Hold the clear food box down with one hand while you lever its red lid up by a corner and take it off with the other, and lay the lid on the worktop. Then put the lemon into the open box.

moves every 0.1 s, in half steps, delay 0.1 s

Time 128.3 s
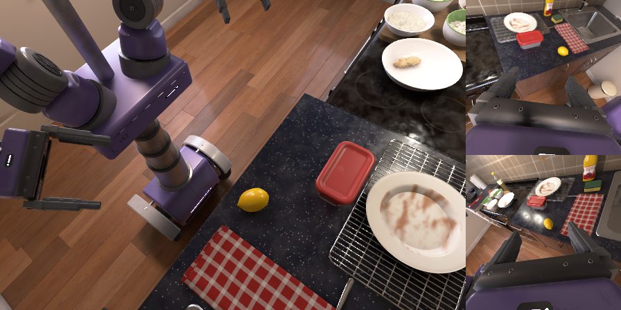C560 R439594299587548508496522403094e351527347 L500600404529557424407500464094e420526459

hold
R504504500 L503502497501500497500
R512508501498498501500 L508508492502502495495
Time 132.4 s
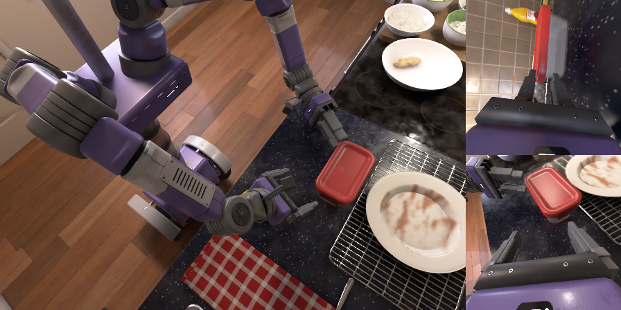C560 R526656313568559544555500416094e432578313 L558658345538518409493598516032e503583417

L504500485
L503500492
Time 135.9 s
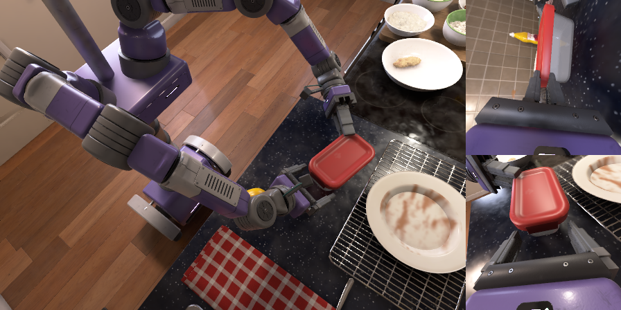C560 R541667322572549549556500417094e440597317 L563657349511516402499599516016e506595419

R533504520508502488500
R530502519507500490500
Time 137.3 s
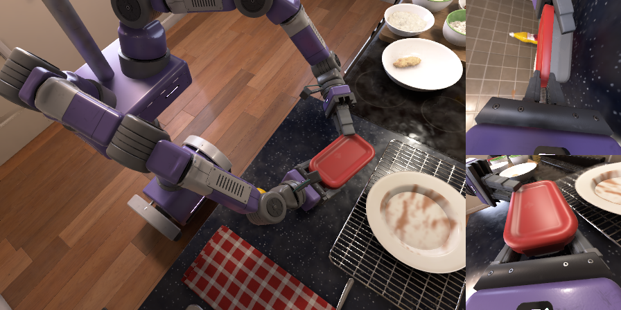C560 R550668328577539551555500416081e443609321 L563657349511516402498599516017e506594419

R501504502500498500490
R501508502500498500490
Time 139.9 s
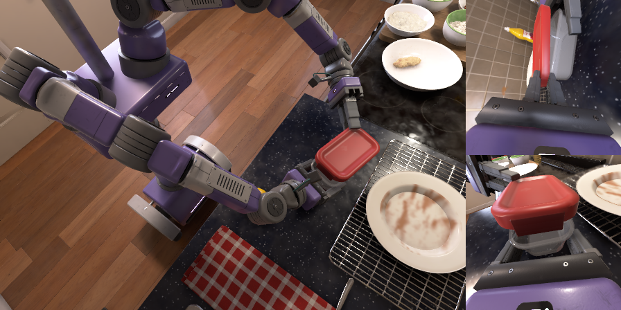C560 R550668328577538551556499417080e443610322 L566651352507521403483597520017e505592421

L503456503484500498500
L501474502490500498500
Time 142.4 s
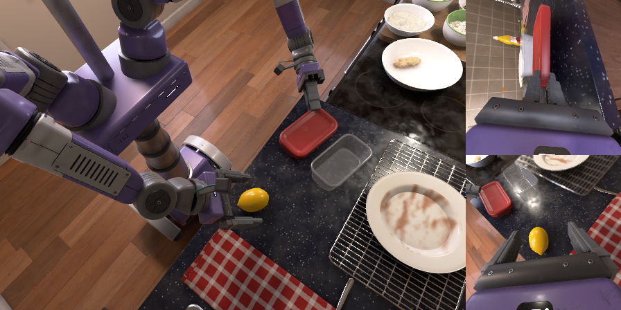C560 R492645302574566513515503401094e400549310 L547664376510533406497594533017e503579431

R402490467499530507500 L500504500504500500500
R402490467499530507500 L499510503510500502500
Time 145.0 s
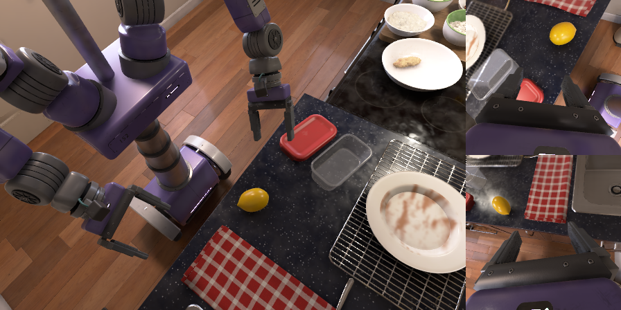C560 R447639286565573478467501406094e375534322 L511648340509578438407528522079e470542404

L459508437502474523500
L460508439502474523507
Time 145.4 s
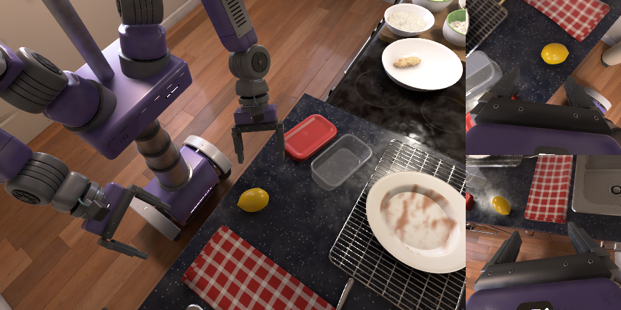C560 R447639286565573478467501406094e375534322 L502649327508580440401511502092e465544395

L470506457501480517500
L483504471500486511500
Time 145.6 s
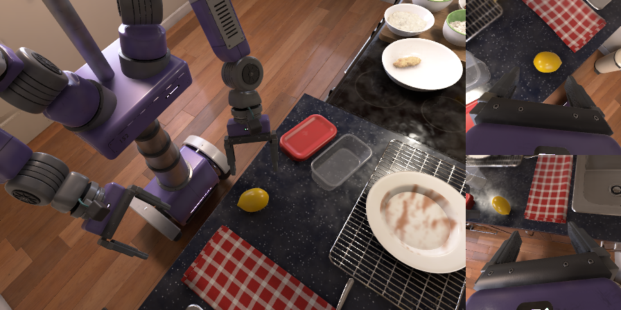C560 R447639286565573478467501406094e375534322 L497650320506581441400504494092e463545391

L493500485
L498500496
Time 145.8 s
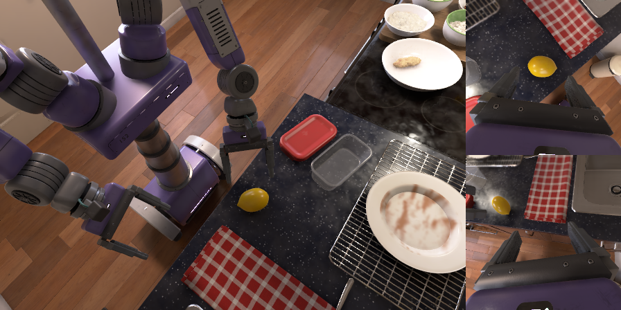C560 R447639286565573478467501406094e375534322 L496650318506581442401500490092e462546389

hold
hold
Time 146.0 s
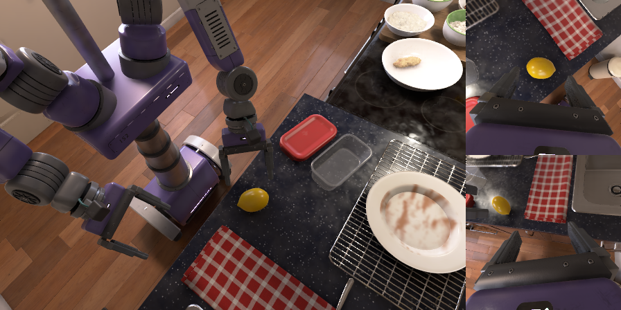C560 R447639286565573478467501406094e375534322 L496650318506581442401500490092e462546390

L500508496
L502520490
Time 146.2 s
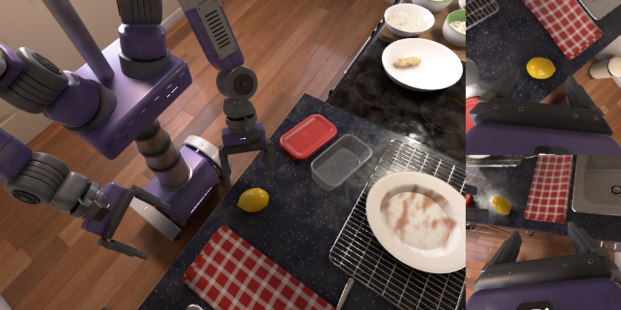C560 R447639286565573478467501406094e375534322 L496651317506581442401500490092e462546389

L504536481e510528474
L503546472e511538465
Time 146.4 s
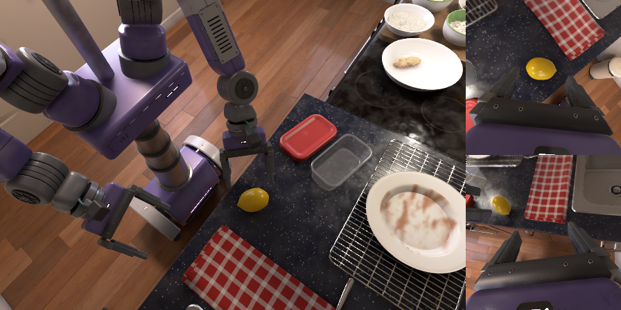C560 R447639286565573478467501406094e375534322 L496653316507581442401500489092e463547388

L503546472e511540466
L504542474
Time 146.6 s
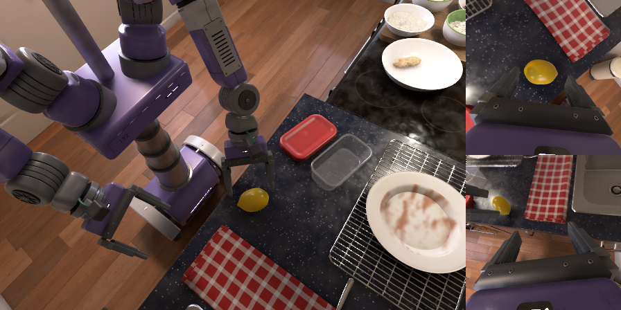C560 R447639285565573478467501406094e375534322 L497660312506581442401500490092e465553383

L502536475
L503532477
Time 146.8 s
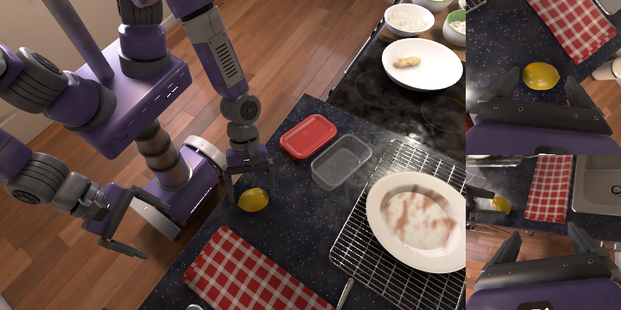C560 R447639286565573478467501406094e375534322 L497664309506581442401500490092e465557380

L503524483
L502514490
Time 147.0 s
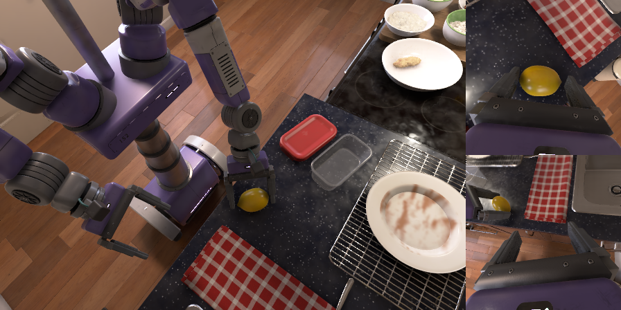C560 R447639286565573478467501406094e375534322 L497667308506581442401500490092e466559379

L500504496
L499502498
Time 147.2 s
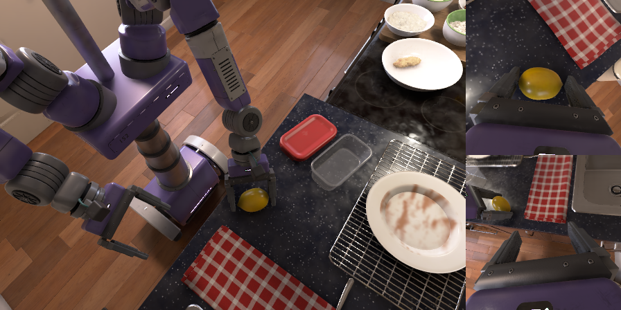C560 R447639286565573478467501406094e375534322 L497668307506581442401500490092e466561377

hold
L500500500500500500496
hold
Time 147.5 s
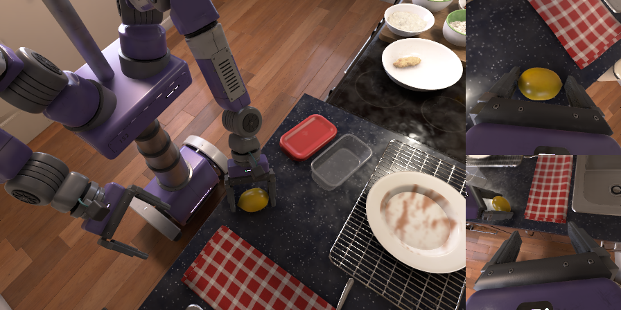C560 R447639286565573478467501406094e375534322 L497668307506581442401500490092e466561377

hold
hold
hold
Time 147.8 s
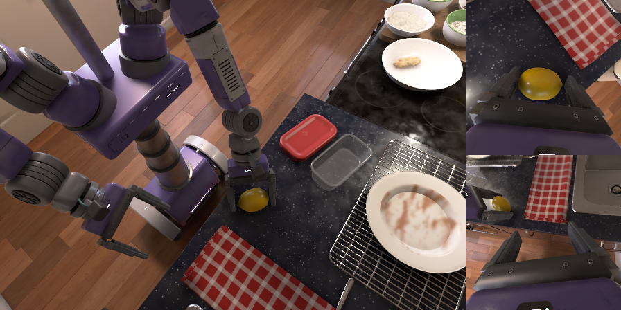C560 R447639286565573478467501406094e375534322 L497668307506581442401500490092e466561377

L500500500500500500496
hold
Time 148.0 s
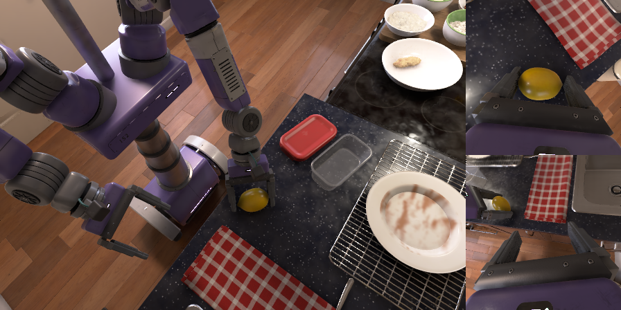C560 R447639286565573478467501406094e375534322 L497668307506581442401500490084e466561377

L500500500501500502496
hold
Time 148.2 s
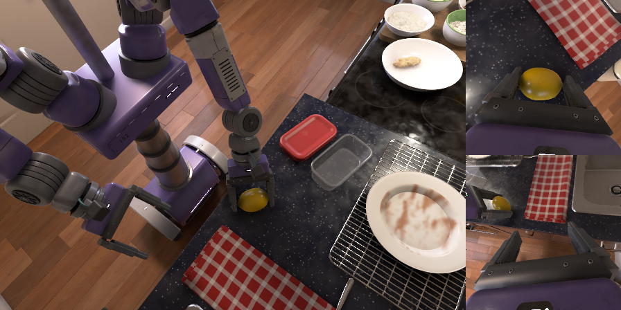C560 R447639286565573478467501406094e375534322 L497668307506581442401500490083e466561377

hold
L500500500499500498496
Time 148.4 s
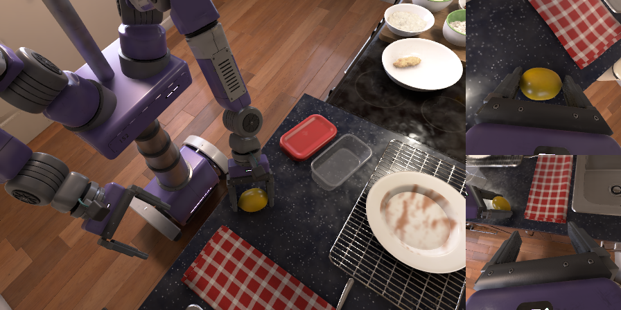C560 R447639286565573478467501406094e375534322 L497668307506581442401500490082e466561377

hold
L500500500500500500506
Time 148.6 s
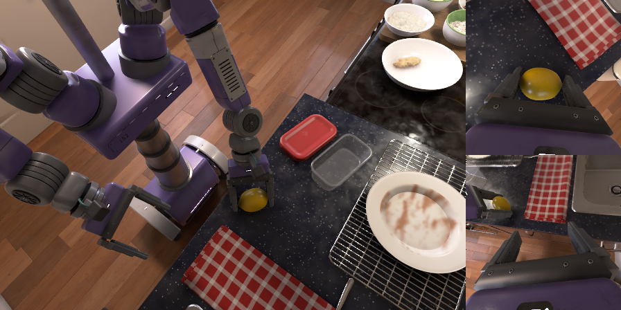C560 R447639286565573478467501406094e375534322 L497668307506581442401500490081e466561378

hold
hold
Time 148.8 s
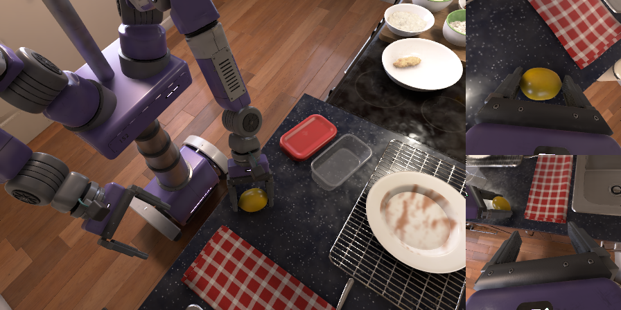C560 R447639286565573478467501406094e375534322 L497668307506581442401500490080e466561378

L500492500500500500506
L500482500
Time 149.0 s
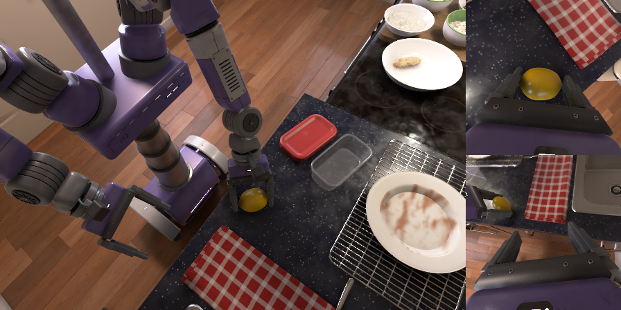C560 R447639286565573478467501406094e375534322 L497668307506581442401500490080e466561378

L508464503499498503500
L521448508499494503500
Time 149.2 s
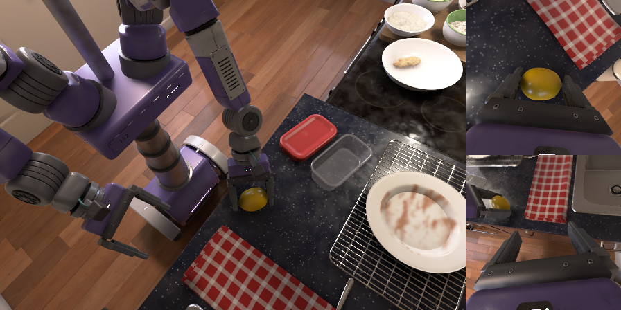C560 R447639286565573478467501406094e375534322 L497665307506581442401500490079e466558379

L537442514501492502500
L548440520502490504500
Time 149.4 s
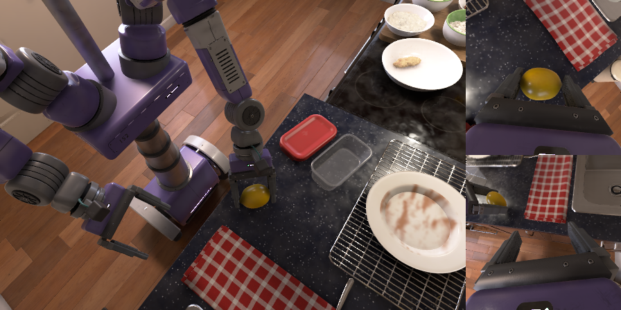C560 R447639286565573478467501406094e375534322 L501659308507581442401499487079e464555381

L561444523502486505500
L571454527502484505500
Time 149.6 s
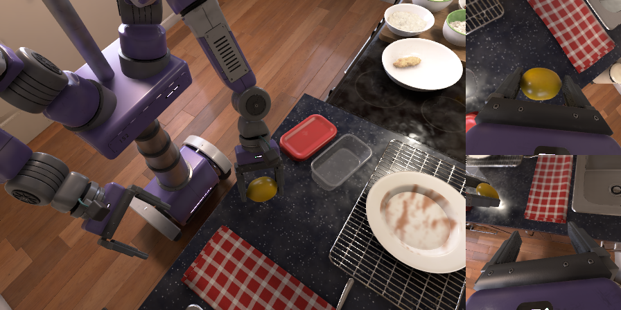C560 R447639286565573478467501406094e375534322 L507653310508582443402497483079e463553382

L579472530502482505500
L585488534502480505500
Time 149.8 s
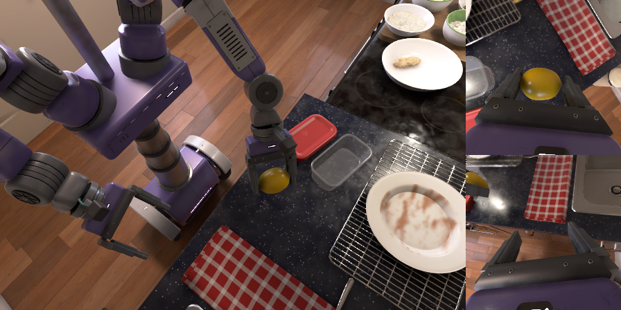C560 R447639286565573478467501406094e375534322 L515648314510582444403495476079e464553382

L591498536502480505500e528528494
L595502537501480506500e534536493
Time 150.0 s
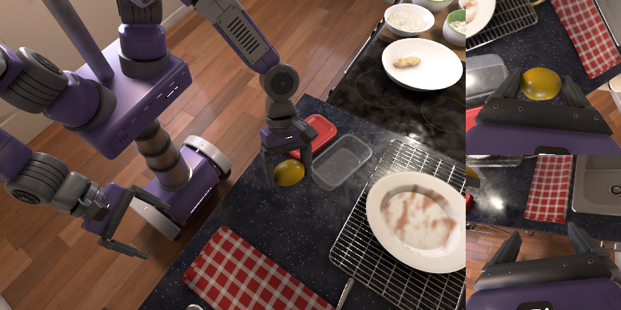C560 R447639286565573478467501406094e375534322 L524647318512583446405493469079e467556382

L595502537501478506500e539538498
L591502536502478505500
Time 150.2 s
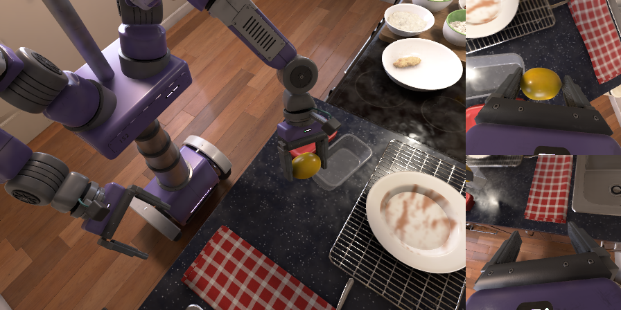C560 R447639286565573478467501406094e375534322 L532648321513584447407491463079e469558381

L586502536502480505500
L580502532502482505500
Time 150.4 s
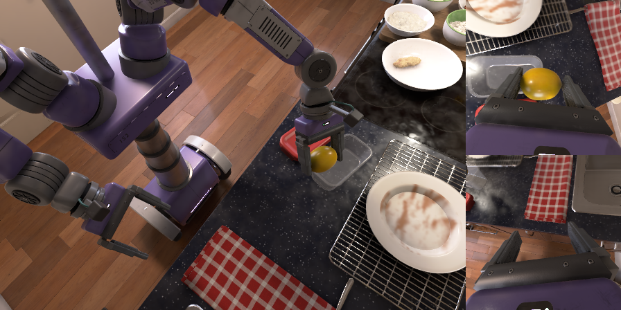C560 R447639286565573478467501406094e375534322 L543648325516585449411490456079e473563381

L559502524502486504500
L535500515499492503500
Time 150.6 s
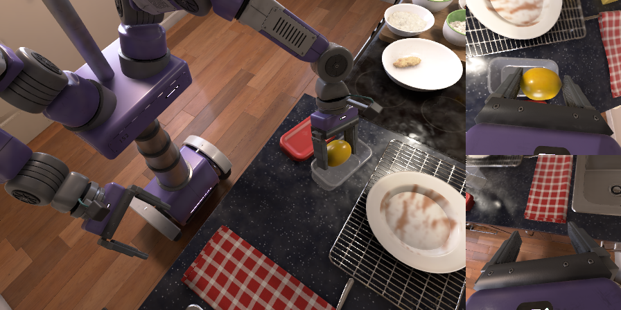C560 R447639286565573478467501406094e375534322 L553648329517586451415488448079e479569383

L516498506
L505500502500498500500
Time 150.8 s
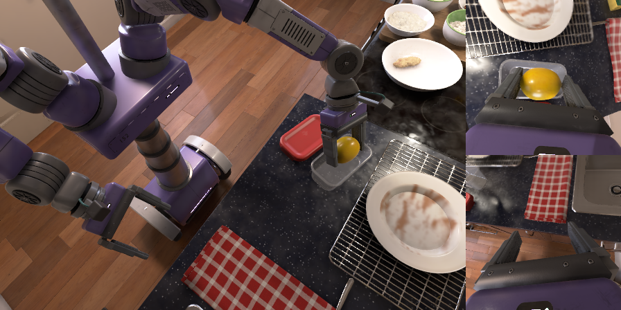C560 R447639286565573478467501406094e375534322 L556648330518586451417487446079e481571383

hold
hold
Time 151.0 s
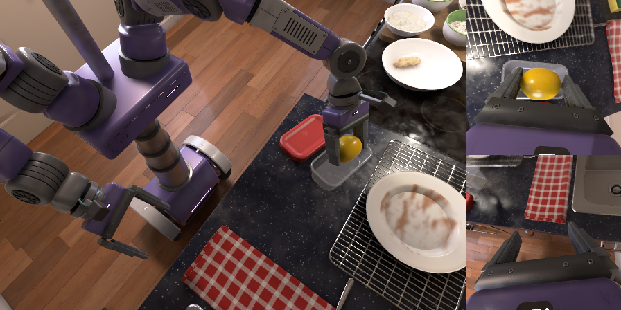C560 R447639286565573478467501406094e375534322 L557649330518586452417487446079e481571383

L499508498
L497518499
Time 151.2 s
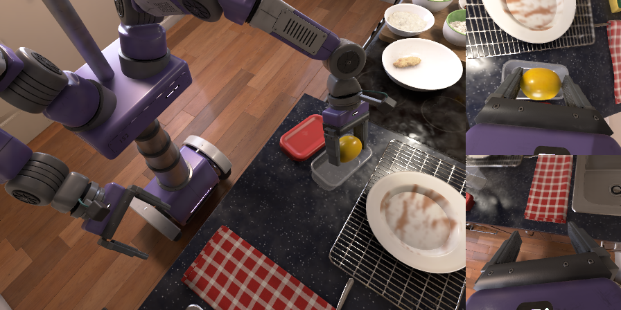C560 R447639286565573478467501406094e375534322 L557649330518586452417487446079e481571383

L498532501
L500544500
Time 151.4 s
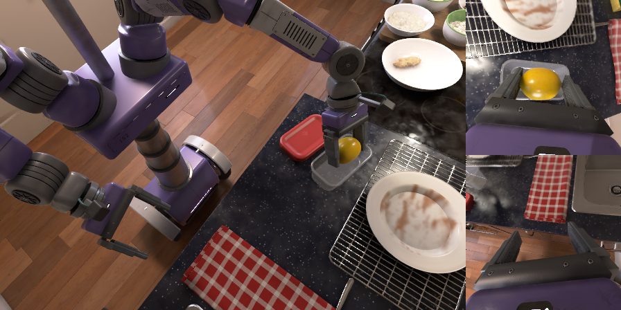C560 R447639286565573478467501406094e375534322 L556651330518586452417487446079e481572383

L500548500
L500546500
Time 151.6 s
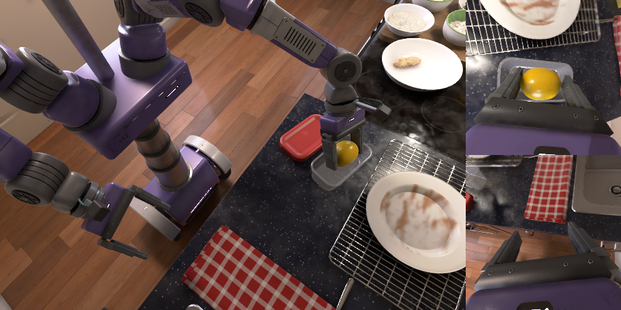C560 R447639286565573478467501406094e375534322 L556657330518586452417487446079e483575383

L497538499
L498532501
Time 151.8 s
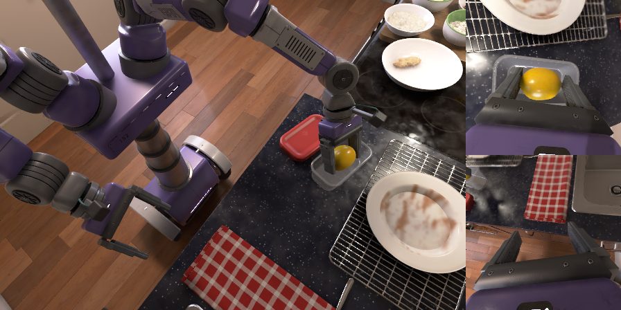C560 R447639286565573478467501406094e375534322 L556662330518586452417487446079e484578382

L500522500
L502514499500500500510
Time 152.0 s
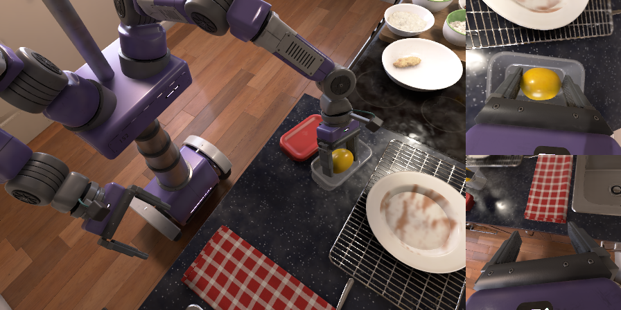C560 R447639286565573478467501406094e375534322 L556665330518586452417487446079e484579382

L500506500
hold
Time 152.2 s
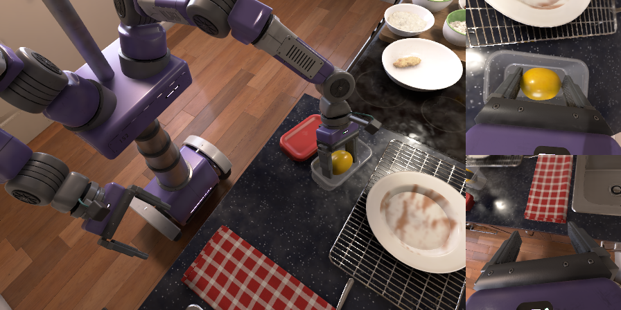C560 R447639286565573478467501406094e375534322 L556666330518586452417487446079e484580382

hold
hold
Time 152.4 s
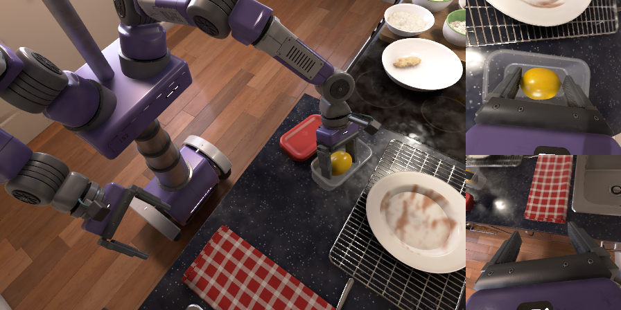C560 R447639286565573478467501406094e375534322 L556666330518586452417487446089e484580382

hold
hold
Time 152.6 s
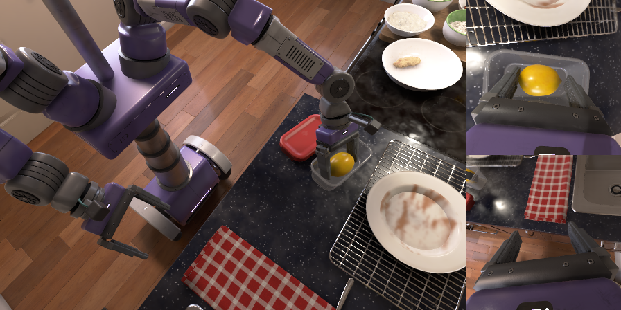C560 R447639286565573478467501406094e375534322 L556666330518586452417487446089e484580382

hold
L500494500
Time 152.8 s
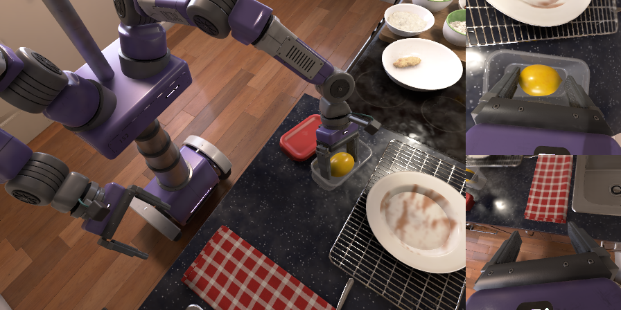C560 R447639286565573478467501406094e375534322 L556666330518586452417487446089e484580382

L499486503
L497474503
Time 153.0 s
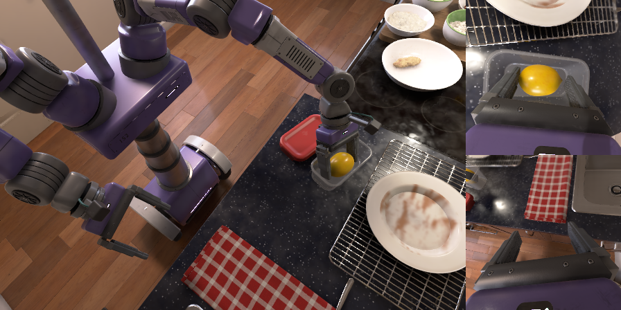C560 R447639286565573478467501406094e375534322 L556665330518586452417487446089e484579382

L498464505
L496450511
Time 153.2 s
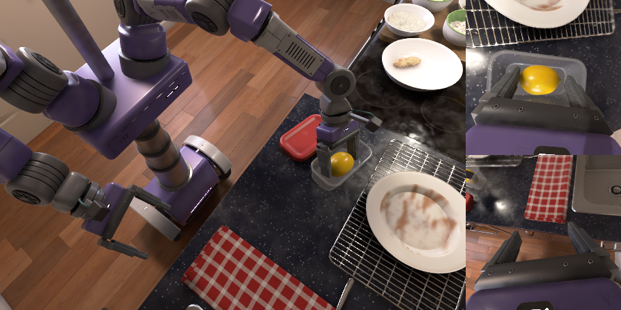C560 R447639286565573478467501406094e375534322 L556662331518586452417487446089e483576383

L494440516e482458504
L491430524
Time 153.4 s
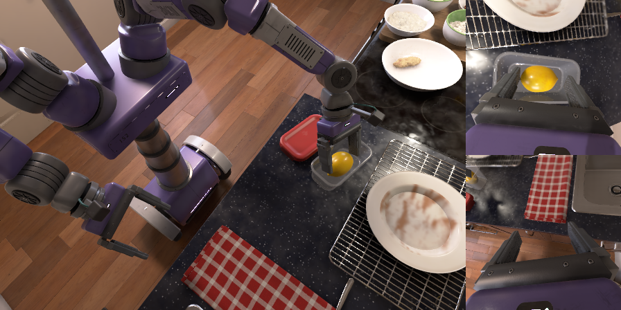C560 R447639286565573478467501406094e375534322 L555656332518586452417487446089e481571384

L489422529500502500504
L490422531
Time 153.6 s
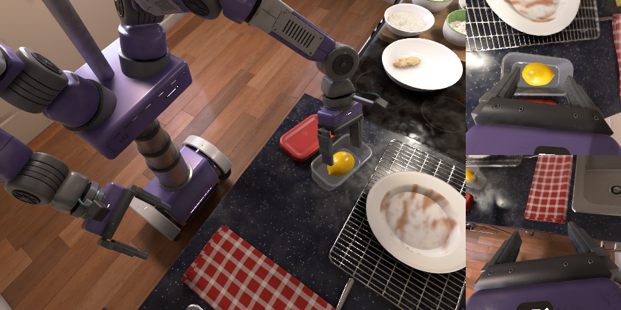C560 R447639285565573478467501406094e375534322 L554648335518586452417487446089e479564386

L490430531
L492448521
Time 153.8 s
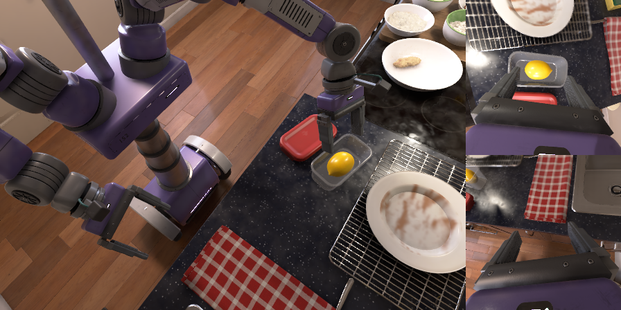C560 R447639286565573478467501406094e375534322 L553639338518586451417487447093e476559388

L495466513
L498486505
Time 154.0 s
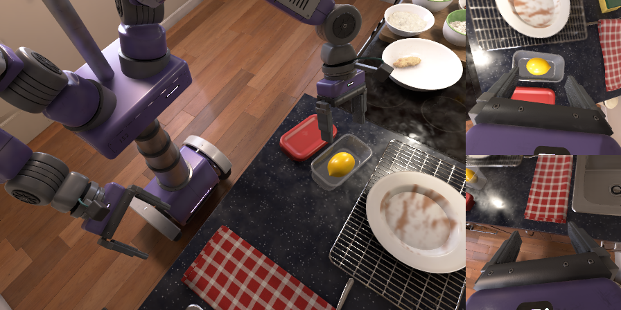C560 R447639286565573478467501406094e375534322 L552634341518586451416487447093e475556390

hold
hold
